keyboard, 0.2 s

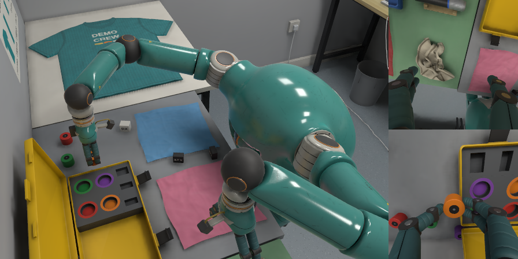R -325 824 730, -4 100 -2, 36 -1 -93, 31, tips 0 -24 145, 12 24 147, -12 23 147. L 79 677 361, 0 100 0, -48 0 88, 126, tips 0 75 145, 12 -74 147, -12 -74 147. Base. Camera 1689, 0 70 72, 100 0 0

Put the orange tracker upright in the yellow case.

R> d16 r1 s30 q1 x15 middle 0 0 -1
